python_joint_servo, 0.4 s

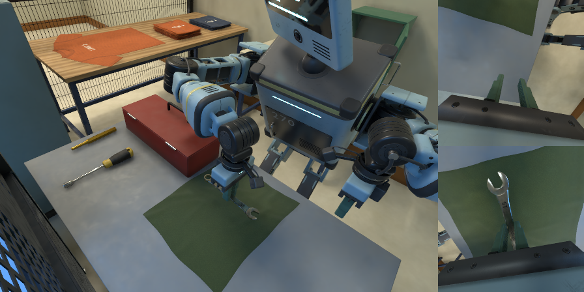R joints 131 11 -94 89 -80 89 -10, 496 8 73, 0 0 -100, 100 -4 0, 15. L joints 130 62 -76 130 108 -104 -21, 375 259 136, -1 0 -100, -100 5 1, 32. Torso joints 355. Base. Camera 854 234 610, -60 -46 -66, -66 75 7
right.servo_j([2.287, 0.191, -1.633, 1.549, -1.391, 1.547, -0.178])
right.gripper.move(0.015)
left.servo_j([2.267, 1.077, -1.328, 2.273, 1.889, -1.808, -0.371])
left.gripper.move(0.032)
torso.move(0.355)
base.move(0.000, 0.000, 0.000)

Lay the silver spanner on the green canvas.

right.servo_j([2.266, 0.195, -1.651, 1.562, -1.411, 1.521, -0.170])
right.gripper.move(0.000)
left.servo_j([2.274, 1.078, -1.339, 2.274, 1.889, -1.802, -0.373])
